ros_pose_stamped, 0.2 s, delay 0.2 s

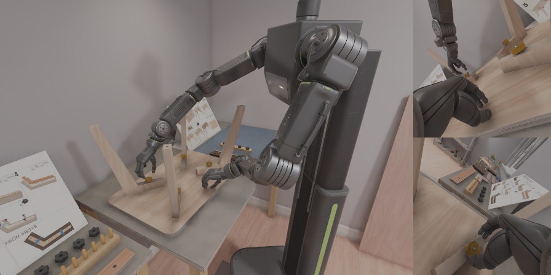R 594 -97 96, -1 0 -100, 72 70 0, 40, tips 12 13 105, 20 66 105, 5 66 105, -8 34 55, -18 33 50. L 334 -78 33, 33 -11 -94, -90 28 -34, 12, tips 13 -28 104, 17 -52 106, 3 -52 105, -11 -52 102, -23 -54 92. Base. Camera 394 726 605, -6 -92 -39, -100 7 -1
right_pose: {position: {x: 0.5944, y: -0.0968, z: 0.0964}, orientation: {x: -0.388, y: -0.922, z: -0.001, w: 0.003}}
right_gripper: {position: 0.0399}
right_thumb: {thumb_x: 0.0122, thumb_y: 0.0132, thumb_z: 0.1048}
right_index: {index_x: 0.0197, index_y: 0.0656, index_z: 0.1050}
right_middle: {middle_x: 0.0054, middle_y: 0.0658, middle_z: 0.1053}
right_ring: {ring_x: -0.0085, ring_y: 0.0340, ring_z: 0.0554}
right_little: {little_x: -0.0177, little_y: 0.0331, little_z: 0.0498}
left_pose: {position: {x: 0.3339, y: -0.0777, z: 0.0334}, orientation: {x: -0.584, y: 0.793, z: -0.141, w: 0.101}}
left_gripper: {position: 0.0116}
left_thumb: {thumb_x: 0.0131, thumb_y: -0.0278, thumb_z: 0.1036}
left_index: {index_x: 0.0174, index_y: -0.0523, index_z: 0.1055}
left_middle: {middle_x: 0.0030, middle_y: -0.0517, middle_z: 0.1051}
left_ring: {ring_x: -0.0108, ring_y: -0.0524, ring_z: 0.1025}
left_little: {little_x: -0.0228, little_y: -0.0540, little_z: 0.0920}
base: {forward: 0.0000, left: 0.0000, turn_left: 0.000}

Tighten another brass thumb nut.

right_pose: {position: {x: 0.5961, y: -0.0981, z: 0.0886}, orientation: {x: -0.391, y: -0.920, z: 0.000, w: 0.000}}
right_gripper: {position: 0.0400}
right_thumb: {thumb_x: 0.0121, thumb_y: 0.0132, thumb_z: 0.1048}
right_index: {index_x: 0.0197, index_y: 0.0654, index_z: 0.1050}
right_middle: {middle_x: 0.0054, middle_y: 0.0659, middle_z: 0.1053}
right_ring: {ring_x: -0.0085, ring_y: 0.0336, ring_z: 0.0550}
right_little: {little_x: -0.0174, little_y: 0.0331, little_z: 0.0499}
left_pose: {position: {x: 0.3344, y: -0.0750, z: 0.0240}, orientation: {x: -0.585, y: 0.793, z: -0.138, w: 0.104}}
left_gripper: {position: 0.0342}
left_thumb: {thumb_x: 0.0133, thumb_y: -0.0055, thumb_z: 0.1061}
left_index: {index_x: 0.0174, index_y: -0.0519, index_z: 0.1058}
left_middle: {middle_x: 0.0031, middle_y: -0.0519, middle_z: 0.1059}
left_little: {little_x: -0.0228, little_y: -0.0539, little_z: 0.0920}
